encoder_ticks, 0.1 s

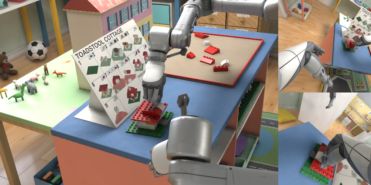R joints 71 61 -73 115 82 -46 4, 621 -114 77, 0 0 -100, 42 91 0, 0, tips 18 39 121, 19 62 122, 7 47 79, -11 44 70. L joints 51 69 -41 75 -62 81 -157, 603 298 176, -53 -63 -57, -83 25 50, 104, tips 9 10 133, 25 -112 135, 6 -113 135, -11 -113 131. Torso joints 591. Base. Camera 719 974 716, -3 -88 -48, -100 7 -7
2855,2744,1219,3360,2983,1530,2098,0,18,39,121,19,62,122,7,47,79,-11,44,70,2628,2830,1583,2900,1344,2972,263,104,9,10,133,25,-112,135,6,-113,135,-11,-113,131,591,0,0,2048

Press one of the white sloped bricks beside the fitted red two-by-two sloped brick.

2846,2739,1214,3355,2975,1535,2096,3,17,37,123,18,65,124,7,47,79,-11,44,71,2629,2828,1582,2896,1344,2973,262,104,9,10,133,25,-112,135,6,-113,135,-11,-113,131,591,0,0,2048
